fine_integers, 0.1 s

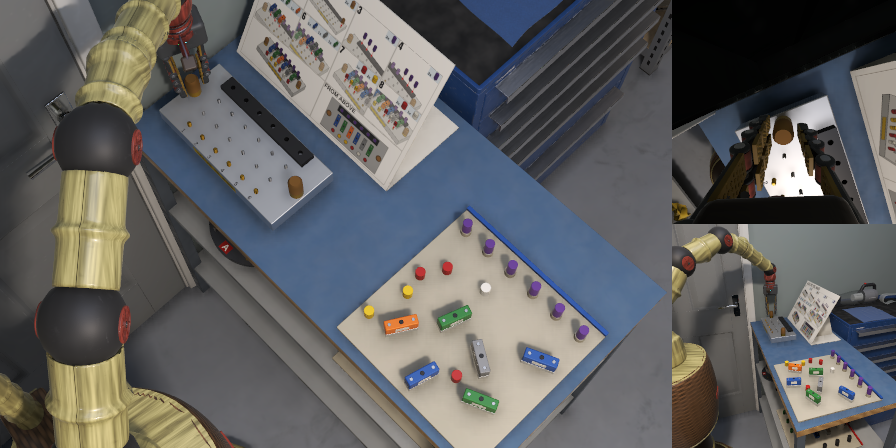R 529 570 82, 0 0 -100, 97 -25 0, 34. Camera 185 -400 1658, 22 33 -92, 80 -60 -3
52929,56999,8199,24791,19282,-5,3446

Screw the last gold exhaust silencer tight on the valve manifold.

52901,56997,8185,19925,24277,-28,3449
